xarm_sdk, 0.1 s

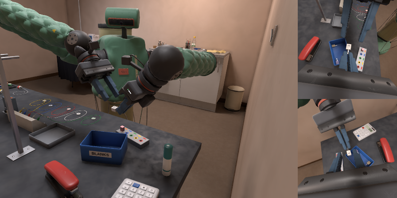R 745 -307 199, 66 30 -69, 41 -91 -1, 34. L 791 -285 163, -54 -37 -76, -48 87 -8, 5. Camera 1288 -461 398, -82 44 -35, 46 89 4
right.set_servo_cartesian([745.5, -306.7, 198.5, -179.1, -46.6, 23.6])
right.set_gripper_position(263)
left.set_servo_cartesian([791.2, -284.6, 162.9, -173.6, -40.0, -155.5])
left.set_gripper_position(37)

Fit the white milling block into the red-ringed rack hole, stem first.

right.set_servo_cartesian([734.7, -302.1, 206.5, -177.7, -49.6, 22.5])
left.set_servo_cartesian([783.6, -277.9, 172.3, -171.2, -47.3, -157.2])
left.set_gripper_position(1)
